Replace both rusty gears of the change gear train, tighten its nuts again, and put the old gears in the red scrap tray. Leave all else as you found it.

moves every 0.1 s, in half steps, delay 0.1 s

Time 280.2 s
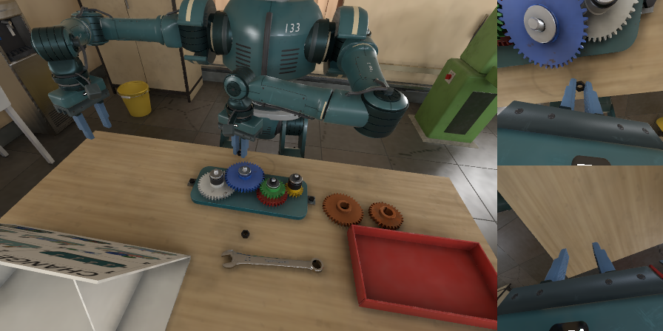C544 R401596381500600500460500408046e381553452 L495614384500600500412500548016e566561357

L508446457500420500500
L510454444500410500500
L510462436500404500500
L510470434500406497500
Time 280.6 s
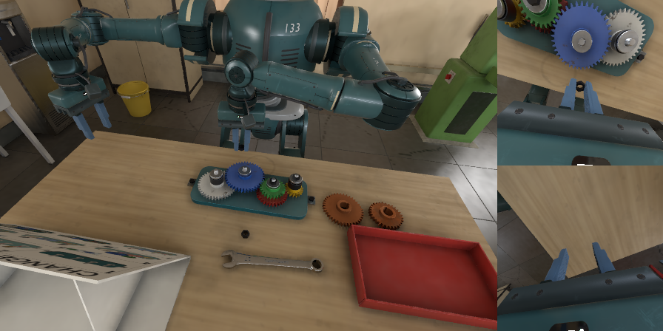C544 R401596381500600500460500408046e381553452 L496603376499600500400499496016e569556357

L510474434500412497500
L511496446500430500500
L509516460499444502500
L505524479498466499500
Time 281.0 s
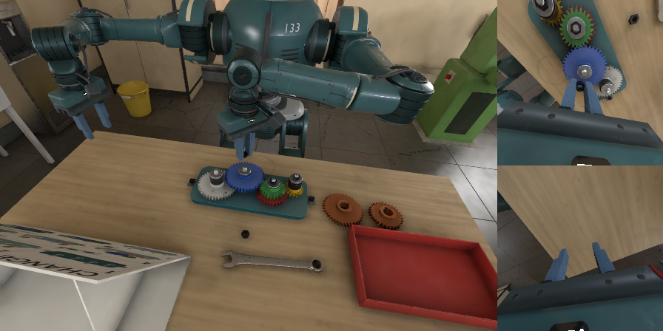C544 R401596381500600500460500408046e381553452 L498598363500600501422500438016e573553357

L501522491498484499500
L498514499500494500500
hold
hold
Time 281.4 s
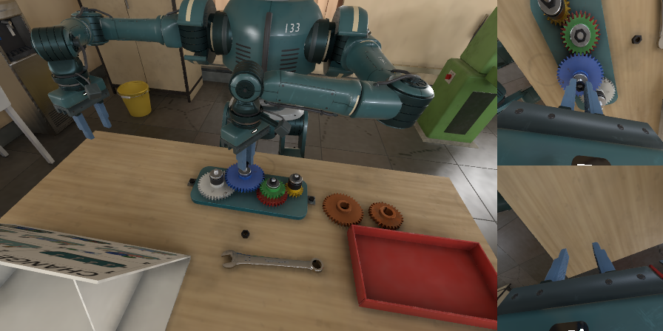C544 R401596381500600500460500408046e381553452 L499603360500600500433500425016e574555357

hold
L499502502
L499506502
L500508500
L500510500
